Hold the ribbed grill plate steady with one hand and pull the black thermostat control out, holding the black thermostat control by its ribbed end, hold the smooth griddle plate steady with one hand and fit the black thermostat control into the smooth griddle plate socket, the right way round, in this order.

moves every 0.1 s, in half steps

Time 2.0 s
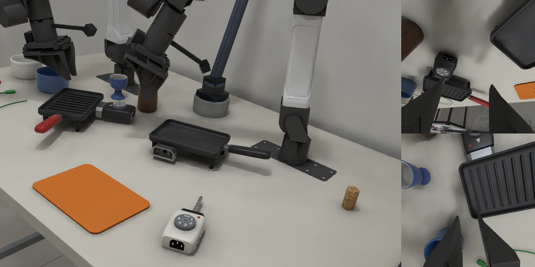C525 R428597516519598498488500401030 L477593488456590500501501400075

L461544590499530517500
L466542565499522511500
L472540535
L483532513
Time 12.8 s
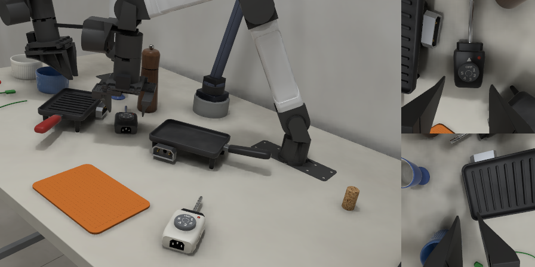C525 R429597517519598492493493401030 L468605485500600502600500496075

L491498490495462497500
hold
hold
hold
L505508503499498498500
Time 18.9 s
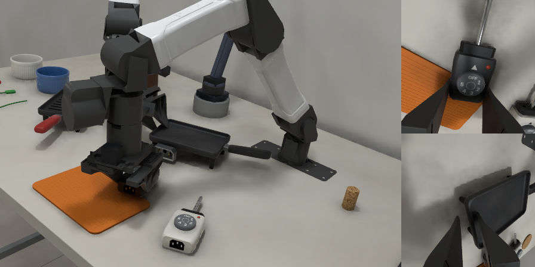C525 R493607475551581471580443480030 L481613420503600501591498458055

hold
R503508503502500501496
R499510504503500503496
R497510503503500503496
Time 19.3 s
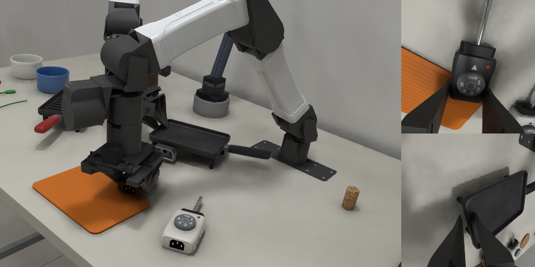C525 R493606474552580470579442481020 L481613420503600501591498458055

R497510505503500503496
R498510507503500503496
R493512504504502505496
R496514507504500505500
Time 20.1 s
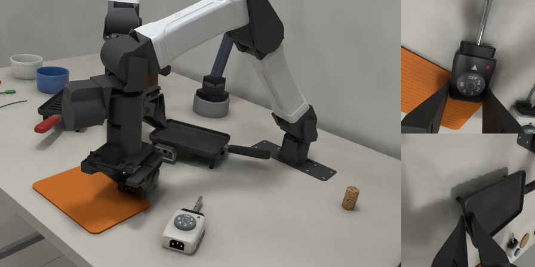C525 R493606474552580470579441480015 L481613420503600501591498458055

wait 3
R497514505504500505497
R497514505504500505497
R497514505503500503497
R497514505501500504497
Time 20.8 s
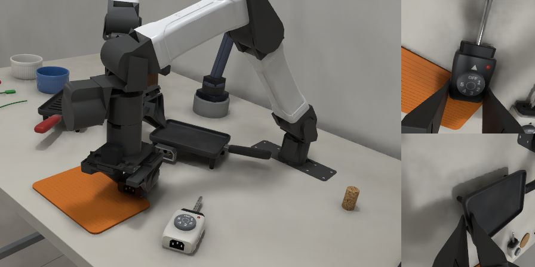C525 R493606474552580470579442480012 L481613420503600501591498458055

R499516504502500506497
R499516504502500506497
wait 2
L497492511
L497490519
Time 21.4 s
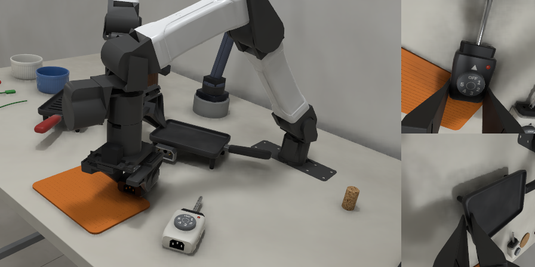C525 R493606474552580470579442480012 L481613421503600501591498458055

L501490525500500500500
L503490524
L503490524
L505490524501500502500
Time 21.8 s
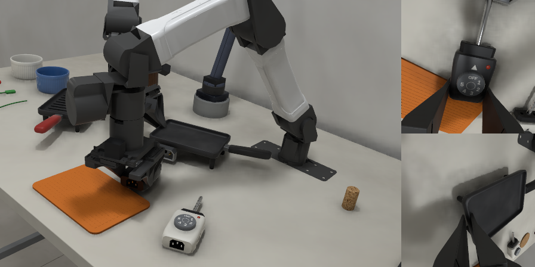C525 R493606474552580470579442480012 L482613425504600502591497458055

L506490523
L509492525
L511492532
L507494533
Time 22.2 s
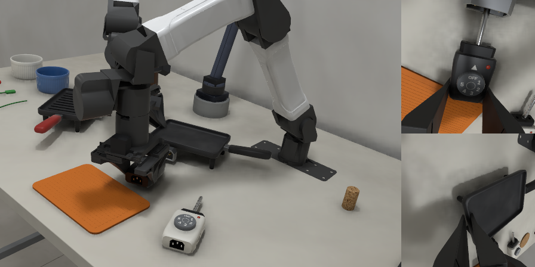C525 R493606474552580470579442480011 L484613429503600501591497458055

L503492520
hold
hold
hold
R473556530518502520500 L505492517504500501500
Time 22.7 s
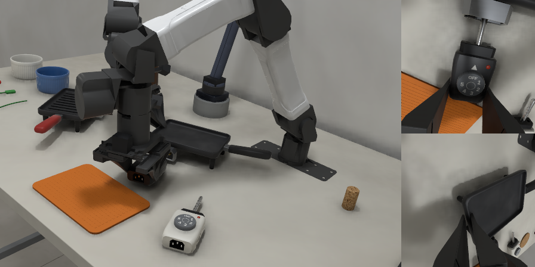C525 R493606474552580470579442480011 L484613430504600501591497458055

R450596558532506535500 L512492530508500498500
R425630589547506549500 L517492537509500495500
R402656610557508563500 L527490551516502489500
R389660593550512569500 L551482586531504479500
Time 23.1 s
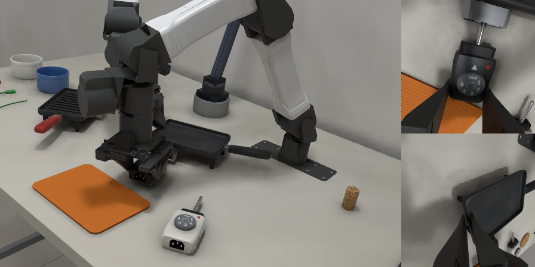C525 R492607475550582472580443479012 L485613432504600502591497458055

R379658565539516572500 L579470626551506467500
R368654535527522575500 L603452662569506456500
R359650514520526578500 L623434688580506445500
R355648503516528579500 L634428706585506441500
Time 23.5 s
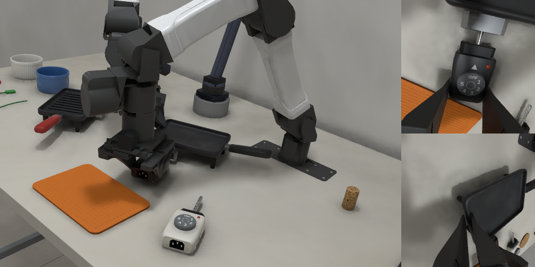C525 R491607475550582471580444479012 L486612435505600504590498457055

R356646497514532579500 L642424720588506436500
R354644489510532580500 L648420735593506433500
R349642480507534579500 L651416738595506430500
R344640471504536580500 L653406738599506429500
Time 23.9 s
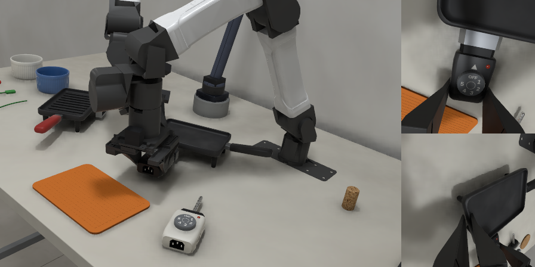C525 R491607475549582471581445478012 L489612440506600505591497459055

R347640472 L650406732
R362648505517528574500 L615432682578508445500
R379654544532518570500 L575460620551508465500
R396654587549512563500 L533478559522506483500
R413646620562504558500 L497490503498504501500
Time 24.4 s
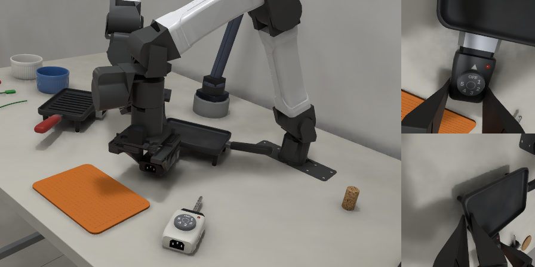C525 R492607477550583474580445478012 L489612440505600504592497460055

R429630609555504549500 L477494475488500510500
R440608589546504539500 L465494458481498514500
R439612587546504539500 L465494458481498514500
R444608582544504538500 L467492464
R458578551528504527500 L481494483490502509500
R470550519514506515500 L493494498499502502500
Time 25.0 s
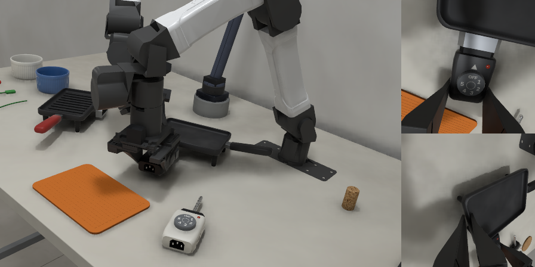C525 R493606477551582473580444479012 L488613439504600502591497459055

R478544517512504513500 L496494499498502501500
L497494497
L496494495496500501500
hold
R475550522514504515500 L498494501498500501500
R457576539524506527500 L504494507501500498500
R436606559536506540500 L510494514507500494500
R411632585546506554500 L517492522512500492500
R390654597551508565500 L527490536520500488500
R375654566539514572500 L549482573535504478500
R361650522521522577500 L577468612554504464500
R346642483504532582500 L603450648572504453500
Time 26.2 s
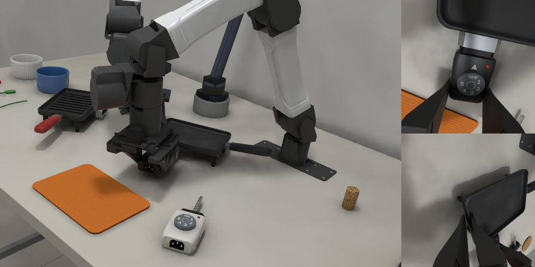C525 R492607476549583473581445478011 L489612441505600505591497458055

R331634445491540586500 L627430681588504442500
R326626426484544585500 L643418701596504434500
R324620412479546587500 L653408715600502428500
R320618405477548587500 L660402725604502425500
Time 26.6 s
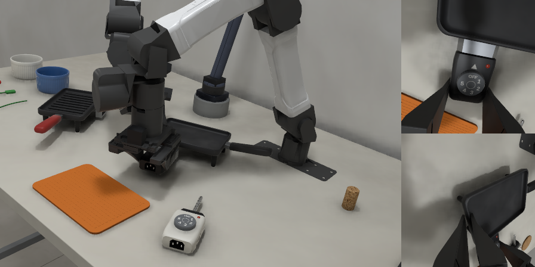C525 R491607476548583472581446478012 L490612443505600508591499458055

R322618406479546587500 L655402721
R343632457497536580500 L622428678580504443500
R366646517520524573500 L582460623551504461500
R387652579544512569500 L544482562525502477500
R405650628563502561500 L506496507500498494500
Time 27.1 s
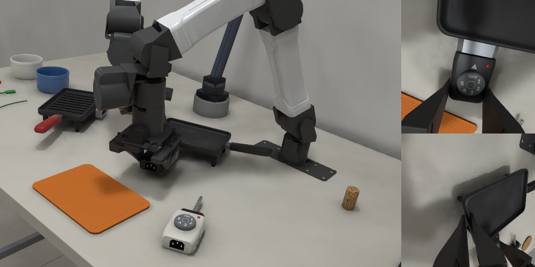C525 R492607477549583473581445478012 L489612442504600506591499459055

R422632621558502552500 L486500479488496503500
R435610601549502542500 L472500460482494509500
R437610601549502542500 L472500460
R439606596547502541500 L474500466
R454580565533502530500 L486498485491498505500
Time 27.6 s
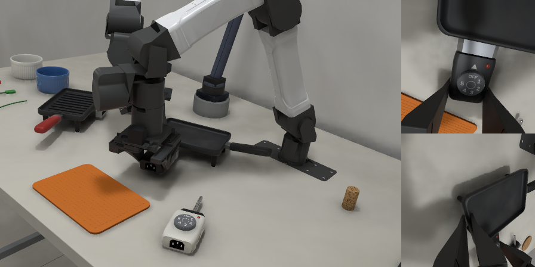C525 R493606477550582474580444479012 L489613441504600505592498460055

R468552534520504519500 L497498503498500499500
R475548530517502516500 L499498502499500498500
R478548533 L498498501
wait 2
R488524516508502508500
R501504504502500501519 L499500502500500500521
R501502502500500500500
R501502502
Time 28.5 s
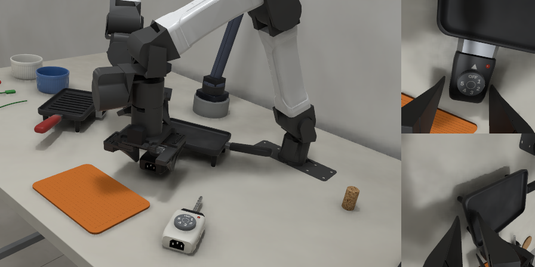C525 R493606477551581473580443480030 L489613441504600505591498459075

hold
R500498500 L499498502
R496486501 L499486502
R490472503 L499472502500500500500
R487454499 L498452499
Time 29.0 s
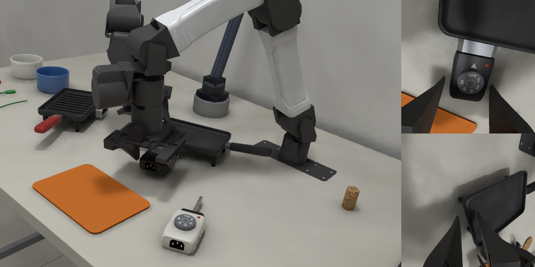C525 R493604477551582473580444479030 L489611442505600506591498459075

R482444486 L500436492
R483446453 L502424477499500502500
R485452430 L507424459497500505500
R480446441 L509428443
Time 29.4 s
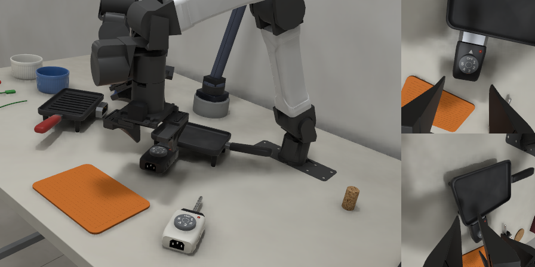C525 R489594469551581472580443480030 L489598437504600505591498459075

R473440476 L511436441497500505500
R468454490 L508452454
R470480483 L508470471
R481498484 L506486484
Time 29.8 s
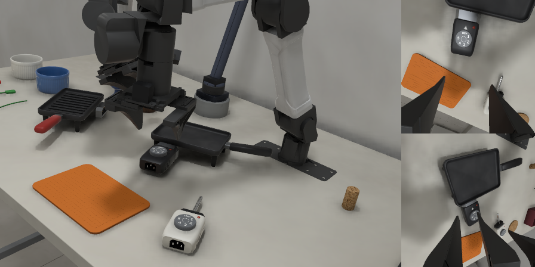C525 R484585465551582472580443480030 L491588428501600504591501459075

L504496493
hold
hold
hold
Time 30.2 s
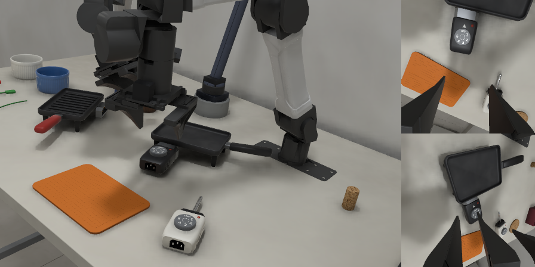C525 R483586464550582472580444480030 L491588428501600504591501459075

hold
hold
hold
hold
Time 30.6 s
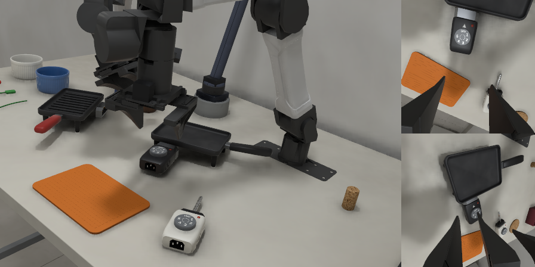C525 R483585464550582472580444480030 L491588428501600504591501459075

done
